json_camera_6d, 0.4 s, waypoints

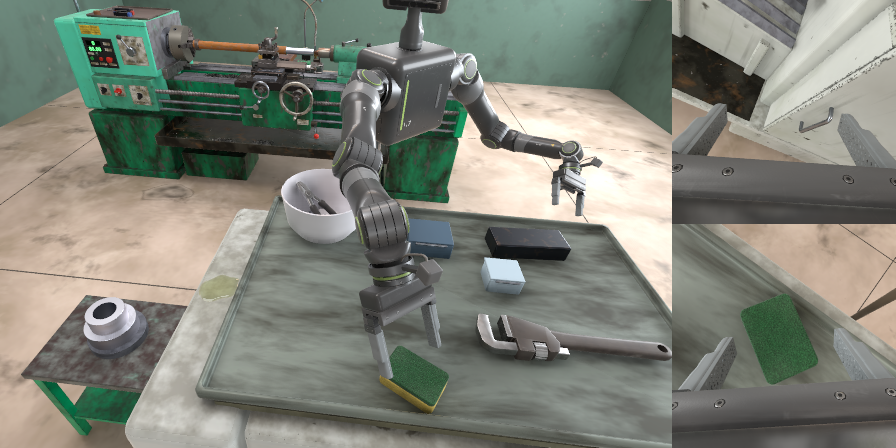R 117 203 591, 23 97 12, -81 26 -52, 97. L 788 -58 1285, -22 94 -26, -88 -30 -36, 110. Camera 1818, 4 -79 -62
{"right": {"position": [0.117, 0.203, 0.591], "rotation": [0.537, -0.027, -0.843, -0.812, 0.257, -0.524], "gripper": 0.097}, "left": {"position": [0.788, -0.058, 1.285], "rotation": [0.417, -0.147, -0.897, -0.882, -0.304, -0.360], "gripper": 0.110}}

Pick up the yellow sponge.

{"right": {"position": [0.114, 0.227, 0.614], "rotation": [0.543, -0.027, -0.839, -0.806, 0.263, -0.530], "gripper": 0.097}, "left": {"position": [0.788, -0.058, 1.285], "rotation": [0.417, -0.148, -0.897, -0.882, -0.304, -0.360], "gripper": 0.110}}
